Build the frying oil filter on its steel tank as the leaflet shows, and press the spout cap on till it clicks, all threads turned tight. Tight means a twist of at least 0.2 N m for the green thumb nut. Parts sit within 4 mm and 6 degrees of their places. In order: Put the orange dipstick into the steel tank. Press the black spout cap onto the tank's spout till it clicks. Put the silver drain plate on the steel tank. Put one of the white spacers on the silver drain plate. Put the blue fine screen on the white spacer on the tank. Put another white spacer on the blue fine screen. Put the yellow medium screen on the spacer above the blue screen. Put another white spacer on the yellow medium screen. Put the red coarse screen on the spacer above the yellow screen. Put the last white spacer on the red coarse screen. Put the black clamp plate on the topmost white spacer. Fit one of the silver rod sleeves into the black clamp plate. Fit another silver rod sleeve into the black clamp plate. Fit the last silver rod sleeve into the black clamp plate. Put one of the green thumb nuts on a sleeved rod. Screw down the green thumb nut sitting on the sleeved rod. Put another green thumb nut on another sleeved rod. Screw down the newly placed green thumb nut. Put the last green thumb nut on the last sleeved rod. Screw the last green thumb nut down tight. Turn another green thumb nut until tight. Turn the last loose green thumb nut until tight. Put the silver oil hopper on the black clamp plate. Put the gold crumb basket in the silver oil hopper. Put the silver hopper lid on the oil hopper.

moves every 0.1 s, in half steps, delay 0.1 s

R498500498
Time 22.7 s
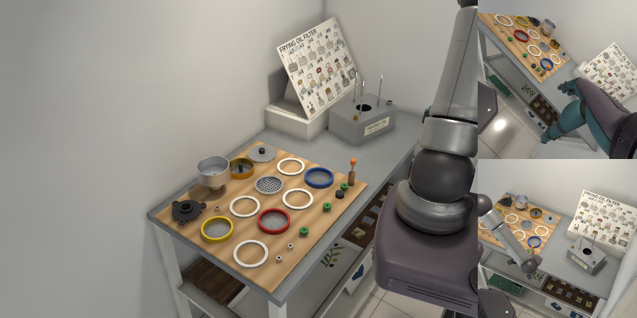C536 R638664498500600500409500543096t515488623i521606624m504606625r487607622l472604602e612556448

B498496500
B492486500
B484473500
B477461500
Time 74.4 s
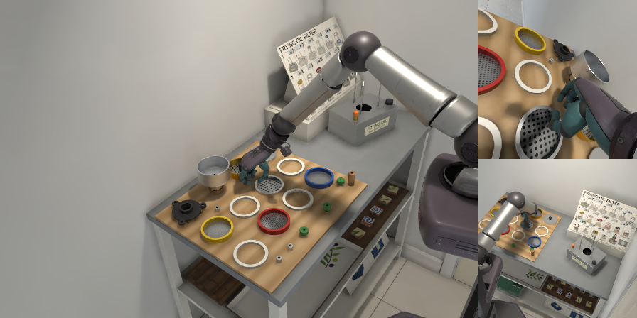C536 R496717514500600500403500477009t518529606i518564608m506544574r490540566l479539560e569598492

R504536500
R502528500e490524503
R502520500
R502516498
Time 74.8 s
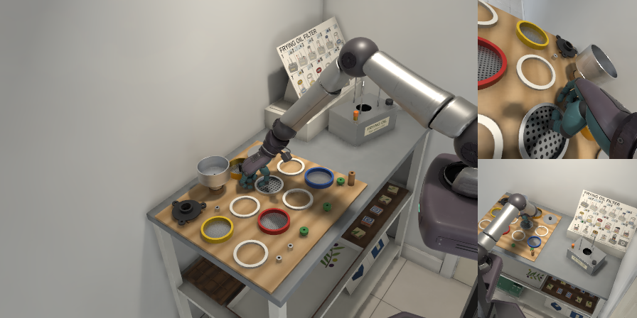C536 R496723515500600500403500477009t518529606i518564608m506544574r490540566l479539560e568603493

hold
hold
hold
Rt500505500i500495500
hold
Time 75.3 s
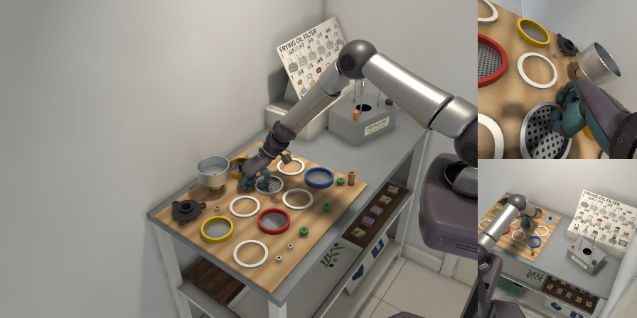C536 R496725515500600500403500477009t518529606i518564608m506544574r490540566l479539560e568604494

Ri501495500
Ri501495500
Rt500501501i501495500
Rt500502501i500495500
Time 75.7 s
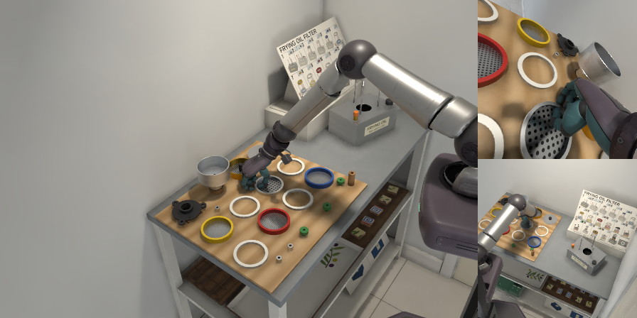C536 R496725515500600500403500477001t518534606i519557608m506544574r490540566l479539560e568604494

Rt500503501i500495500
Ri500498500
Rt500500499i500498498
Rt500502499i501496497m500500498r500500498l500500498
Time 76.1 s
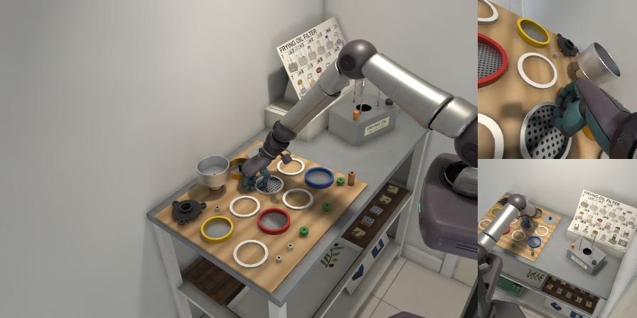C536 R496724515500600500403500477000t517536606i519554609m506543574r490540566l479539560e568604494

Rt501504498i502494496m500500497r500500497l501500497
Rm500500497r500500497
R502496500t501505498i501493497m500500497r500500497l501501497
R502488500m500500497r500500497
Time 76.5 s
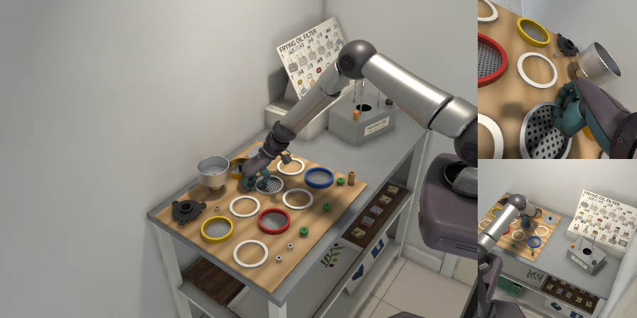C536 R496725515500600500403500477000t518536605i520553608m506544571r490540563l479539557e568604494

R502476500m500500497r500500497l500500498
R502462500t500506497m500500497r500500497l500500498
R502462498
R502474498m500500497r500501497l500501498
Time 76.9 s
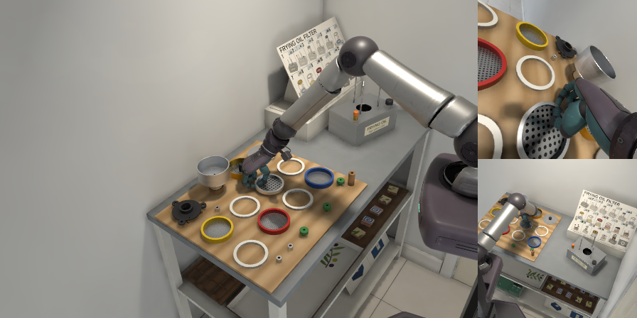C536 R496720515500600500403500477000t518536606i520553609m506544567r490540559l479540553e568600493

R502488498
hold
Rt501506497m500501498r499501499l500501499
hold
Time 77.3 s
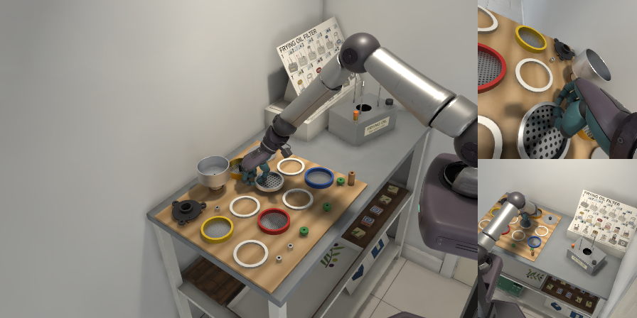C536 R496719515500600500403500477000t518536606i520553609m506544564r490541557l478541552e568599492

R504494502
R517474513502502500500r500501499
R534452527500504500500
R558438548500512500500
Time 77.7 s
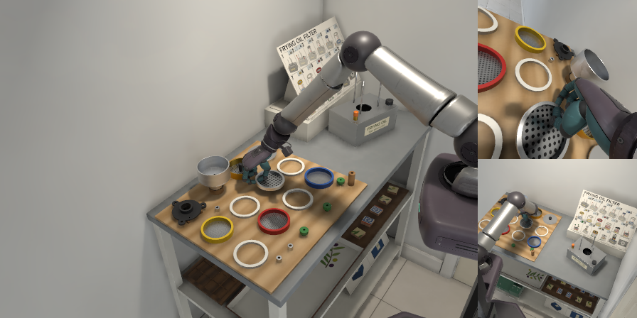C536 R497717516500600500402500478000t518536606i520553609m506545563r490542556l478541551e569598492

R577434564500520498500
R588438573500530498500
R590442575500538500500e554444500
R590446573500544500500
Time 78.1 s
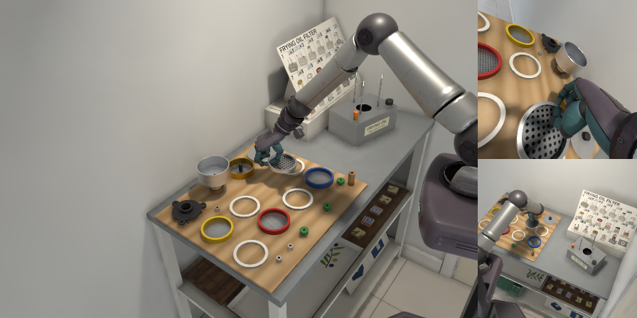C536 R510706527500600500400500491000t518536606i520553609m506545563r490542556l478541551e578588493

R588448573500546500500
R588448573500546498500
R588450573500546498500
R586450572500546500500
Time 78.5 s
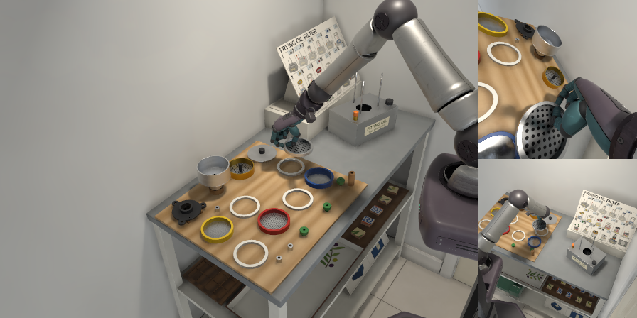C536 R527696541500600500402500521000t518536606i520553609m506545563r490542556l478541551e589578492

R586450572500546500500
R586450572500546500500
R586448572500546500500
R586450572500546500500
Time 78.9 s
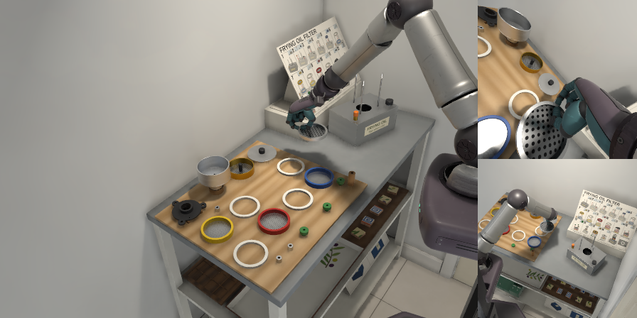C536 R541688554500600500412500547000t518536606i520553609m506545563r490542556l478541551e595572490

R588450571500546498500
R588450571500546498500e494482480
R586448572500546498500e488486481
R586448572502546500500e487492483
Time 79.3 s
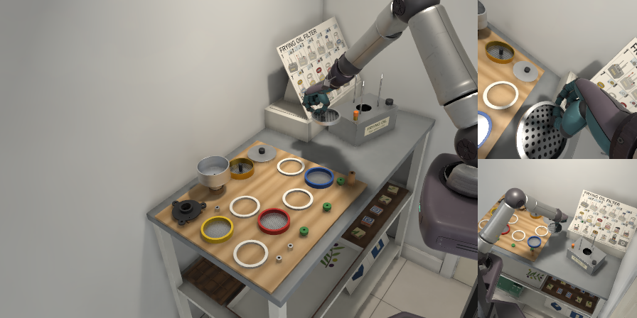C536 R555681565500600499426500567000t518536606i520553609m506545563r490542556l478541551e596569488

R586448572502546500500e483498487
R588450571502546500500e479502492
R586448572500546500500
R586450570500546500500
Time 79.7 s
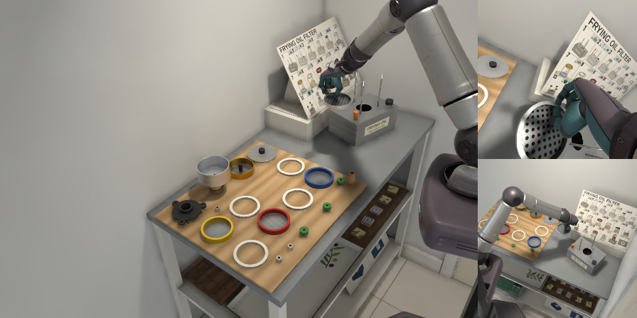C536 R570672578500600500447500585000t518536606i520553609m506545563r490542556l478541551e593568485

R586450572500546498500
R586450572500546498500
R586448572500546498500
R588450571500546500500
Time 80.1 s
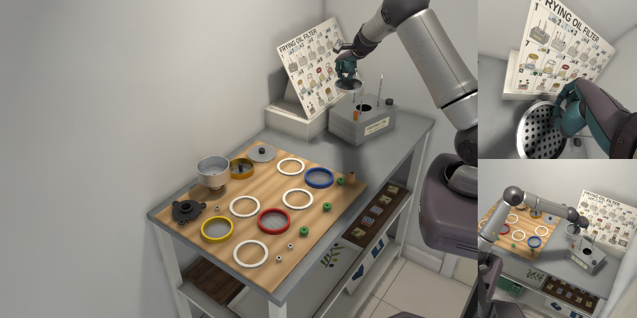C536 R584664591500600500472500596000t518536606i520553609m506545563r490542556l478541551e589571486

R590450573502544500500
R594458579502538500500
R594472579502532500500
R579502564500522500500e524560554
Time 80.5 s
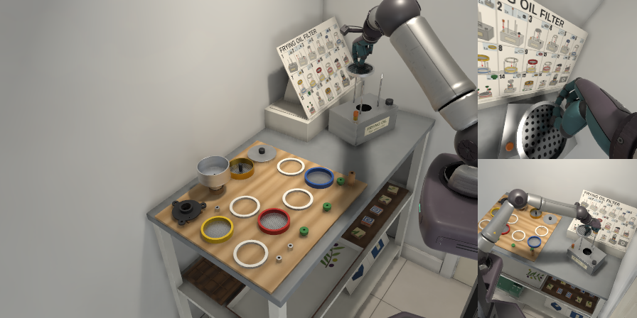C536 R600656604500600500497500600000t518536606i520553609m506545563r490542556l478541551e588578492

R556526544e519552543
R530528520
hold
hold
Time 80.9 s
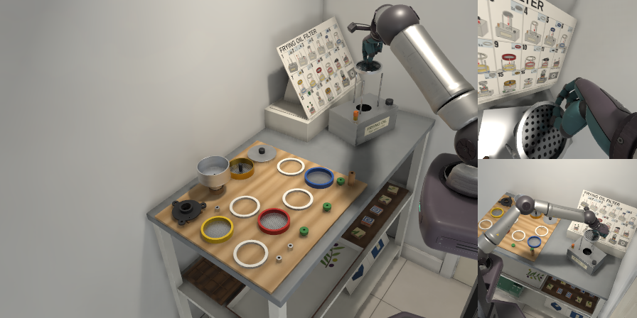C536 R609659612500600500504500600000t518536606i520553609m506545563r490542556l478541551e592587500

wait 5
R500496496
hold
hold
hold
hold
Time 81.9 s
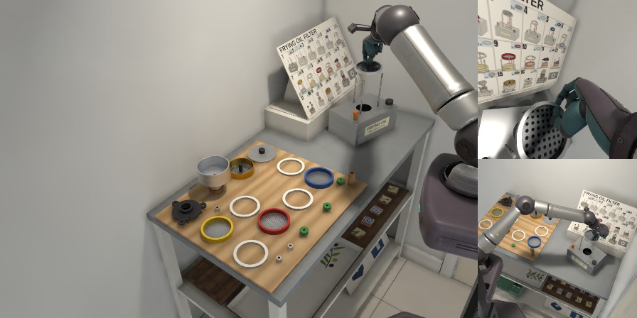C536 R609660612500600500504500600000t518536606i520553609m506545563r490542556l478541551e592587500

hold
R502506498
R504516498
R504524498
R502528498
R500532496
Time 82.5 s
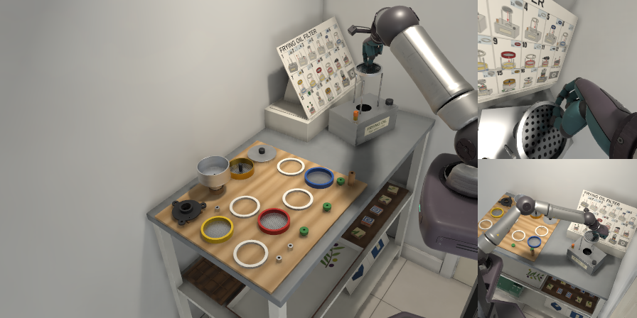C536 R609662612500600500504500600000t518536606i520553609m506545563r490542556l478541551e592588501

R500538496
R502556496
R502572498
R502586498
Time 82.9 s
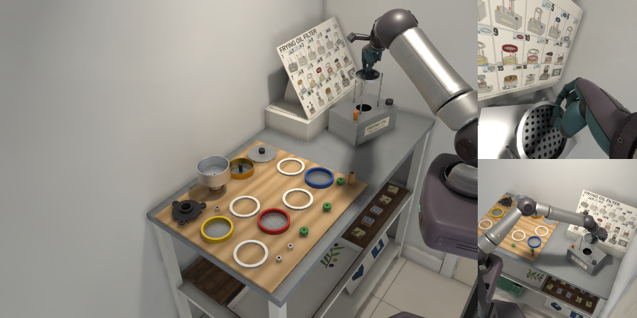C536 R609669612500600500504500600000t518536606i520553609m506545563r490542556l478541551e592590502

R502590498
R502592496
R502590496
R500586496
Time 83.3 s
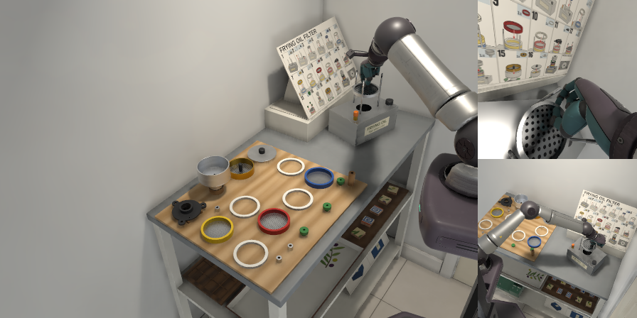C536 R609687612500600500504500600000t518536606i520553609m506545563r490542556l478541551e593598506

R500574498
R502554498e499538512
R502536496e497528508
R502518496e496516504
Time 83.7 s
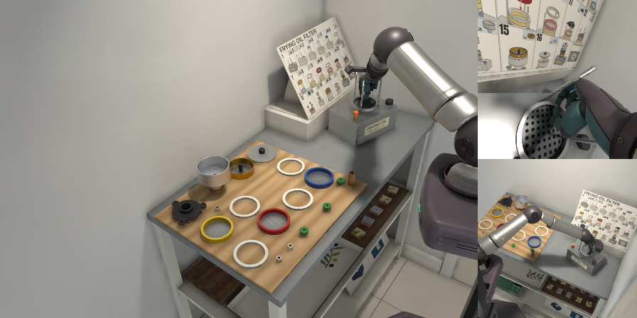C536 R609699612500600500504500600000t518536606i520553609m506545563r490542556l478541551e593605509

Re500506502
hold
hold
hold
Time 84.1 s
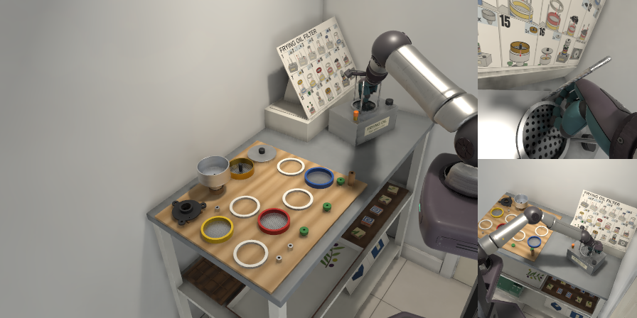C536 R609701612500600500504500600000t518536606i520553609m506545563r490542556l478541551e593606509

Rt501505498i501496497
Rt500502499i500498499
Rt500499500i500501500
Rt500496500i500503500
Rt500495500i500505500
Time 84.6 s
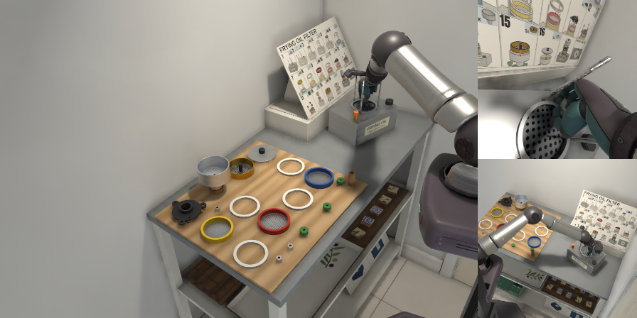C536 R609701612500600500504500600000t518535606i520554609m506545563r490542556l478541551e593606509

Rt499492500i498511499m500499505r500500503l500499502
Rt499497500i498508499m500498507r500499504l501498505
Rt500500501m500499507r500500505l500499504
Rm500500506r500500504
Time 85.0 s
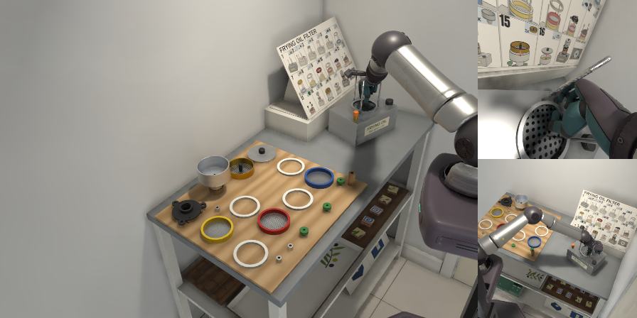C536 R609701612500600500504500600009t517529606i518564608m506543570r490542560l478540555e593606509

Rr500500503l500500502
Rt500501500
Rm500500501r500500502
Rl500500502
hold
Rr500499501l501500501
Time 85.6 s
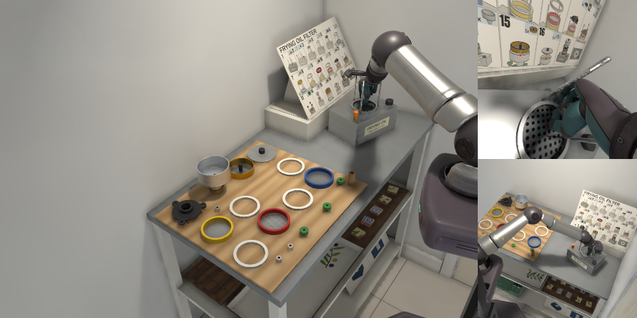C536 R609701612500600500504500600008t518530606i518564608m506543574r490542564l478540559e593606509

R502482498l501500501
R502450498r500499501
R502412498r500499501l500499501
R502380498
R500366496
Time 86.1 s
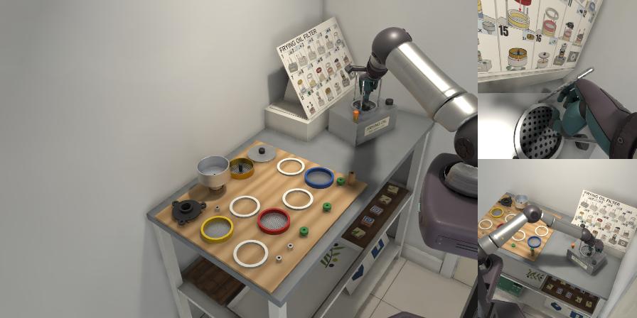C536 R609694612500600500504500600008t518530606i518564608m506543574r490540566l479539560e593602508

R500358496
R493360492t500499500
R485364485
R461396467e468448454
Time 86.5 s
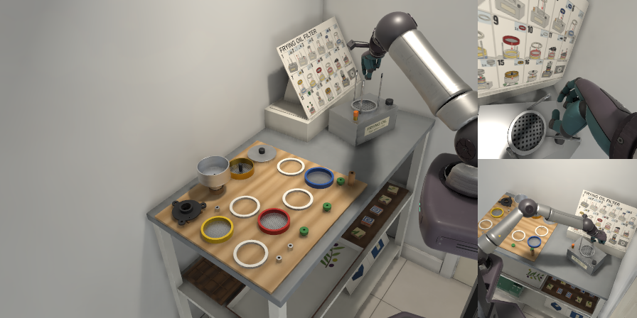C536 R609671612500600500504500600008t518530606i518564608m506543574r490540566l478539560e592590502

R430448445500496500500e449456444
R408502429500494500500
R400540426500492500500
R404560425500492500500
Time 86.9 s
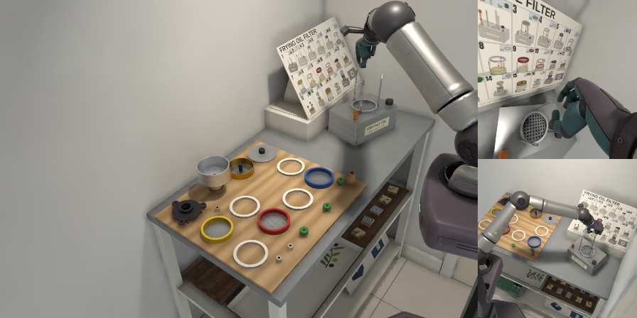C536 R599659604500600500502500600009t518530606i518564608m506543574r490540566l478539560e585582493

R406570425500492500500
R406572425500492500500
R406572425500492500500
R406574427500492500500
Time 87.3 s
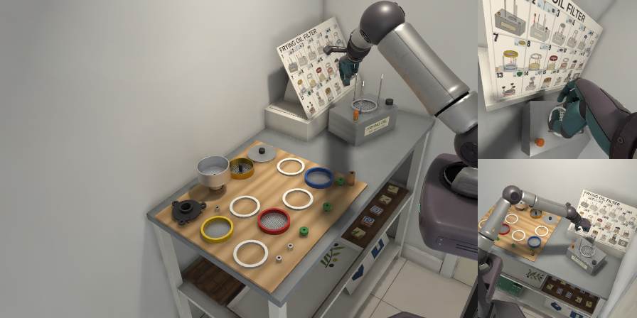C536 R582671592500600501498499600009t518530606i518564608m506543574r490540566l478539560e577580486

R406574427500492500500
R406574427500492500500
R406572427500492500500
R406574427500492500500e443534466
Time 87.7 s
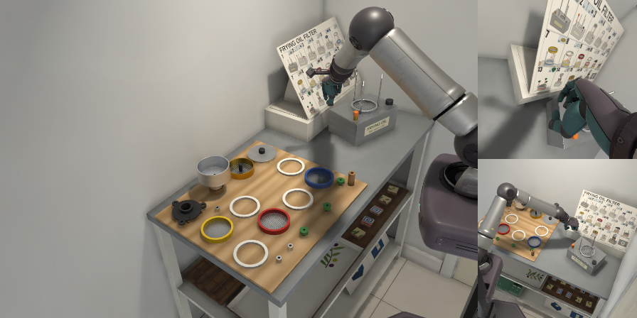C536 R565684580500600501493499600009t518530606i518564608m506543574r490540566l478539560e569581480

R406574427498492500500
R406574427500492500500
R406574429500492500500
R408576429500492500500
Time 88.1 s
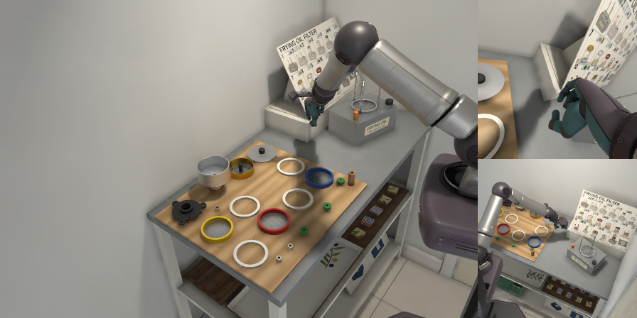C536 R548697568500600500488500599009t518530606i518564608m506543574r490540566l478539560e559587474

R410580431500492500500
R421580440500494500500
R440574452
R464556471
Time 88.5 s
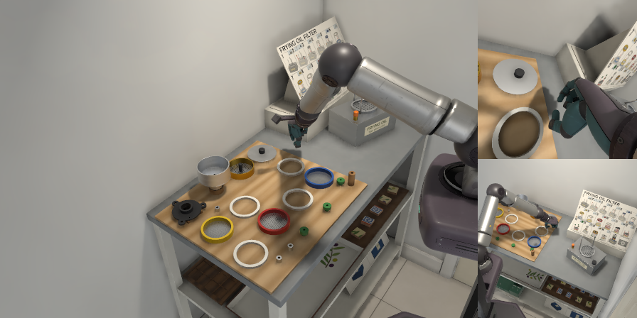C536 R533710556500600500484500599009t518530606i518564608m506543574r490540566l478539560e550597467

R483532485
hold
hold
hold
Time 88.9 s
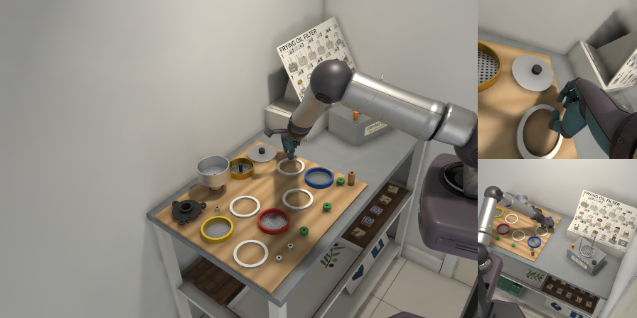C536 R528718552500600500483500599009t518530606i518564608m506543574r490540566l478539560e546603464

hold
hold
hold
R504498502
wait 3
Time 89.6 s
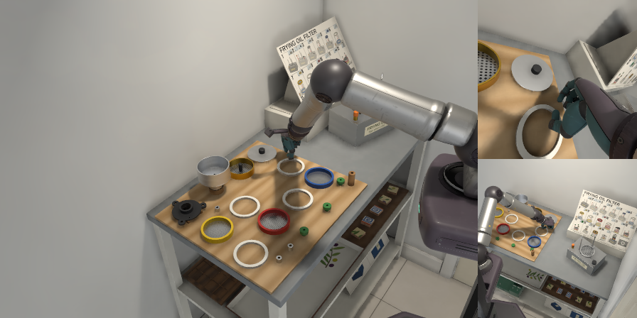C536 R528718553500600500483500599009t518530606i518564608m506543574r490540566l478539560e546603465

hold
hold
R502500500
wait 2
R502514498
R502530498
R502536498
R502530498
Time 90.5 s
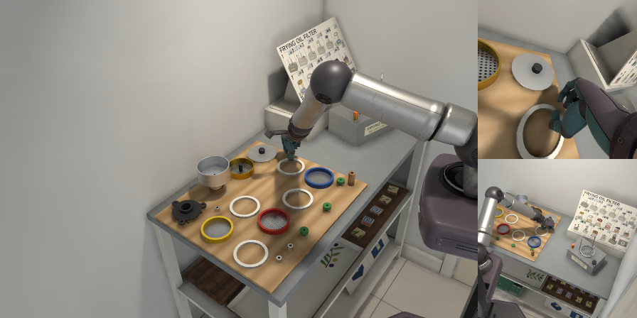C536 R528720553500600500483500599009t518530606i518564608m506543574r490540566l478539560e546605466

R502520498
R504516500
R502510500
hold
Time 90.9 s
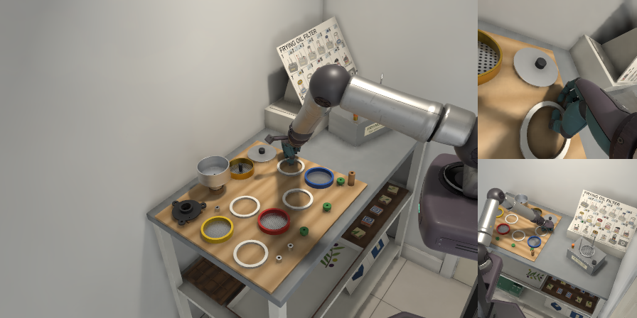C536 R528725553500600500483500599009t518530606i518564608m506543574r490540566l478539560e546608468

Ri500501501
Rt500505500i500496501
hold
Ri500495500
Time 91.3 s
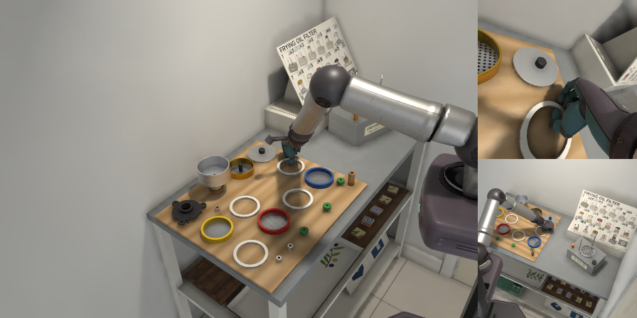C536 R528725553500600500483500599005t518532606i518562608m506543574r490540566l478539560e546608468

Rt500502500i501495500
Ri501495500
Rt500502500i500496501
Rt500502500i500496501
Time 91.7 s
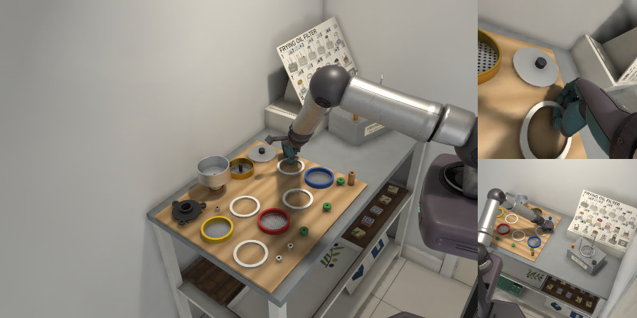C536 R528725553500600500483500599000t517535607i519556608m506543574r490540566l478539560e546608468

Rt500499500i500499500
Rt500501498i500498498m500501499r500500499l501501498
Rt501504497i501496497m500500497r500500497
R502500498m500500497l501500497
R502492498t501505498i501495498m500500497r500500497l501500497
R502484498t500505498m500500497r500500497
